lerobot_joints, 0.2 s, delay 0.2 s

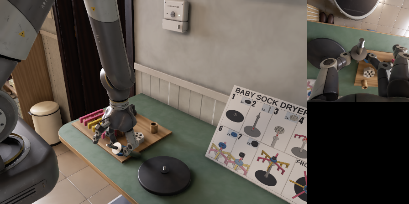R joints 3 31 11 134 -19 18 -79, 435 61 935, 1 3 -100, -10 99 3, 18, tips 0 -21 176, 30 105 171, 0 20 178, -30 104 171. Torso joints 877. Base. Camera -2 -524 1497, 63 62 -46, 70 -71 1
{"j1.pos": 2.7, "j2.pos": 30.5, "j3.pos": 11.3, "j4.pos": 133.9, "j5.pos": -19.5, "j6.pos": 18.0, "j7.pos": -79.0, "grip.pos": 12, "thumb_x.pos": 0.0, "thumb_y.pos": -21.2, "thumb_z.pos": 175.8, "index_x.pos": 30.3, "index_y.pos": 105.2, "index_z.pos": 171.2, "middle_x.pos": 0.0, "middle_y.pos": 19.7, "middle_z.pos": 177.9, "ring_x.pos": -30.3, "ring_y.pos": 104.2, "ring_z.pos": 171.4, "t1.pos": 876.6, "forward.pos": 0.0, "left.pos": 0.0, "turn_left.pos": 0.0}

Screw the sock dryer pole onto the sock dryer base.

{"j1.pos": 5.3, "j2.pos": 28.9, "j3.pos": 14.4, "j4.pos": 128.3, "j5.pos": -19.8, "j6.pos": 26.7, "j7.pos": -83.4, "grip.pos": 2, "thumb_x.pos": 0.0, "thumb_y.pos": -18.0, "thumb_z.pos": 174.7, "index_x.pos": 30.3, "index_y.pos": 109.1, "index_z.pos": 168.6, "middle_x.pos": 0.0, "middle_y.pos": 14.7, "middle_z.pos": 176.9, "ring_x.pos": -30.3, "ring_y.pos": 108.9, "ring_z.pos": 168.5, "t1.pos": 876.7, "forward.pos": 0.1, "left.pos": 0.0, "turn_left.pos": 0.0}
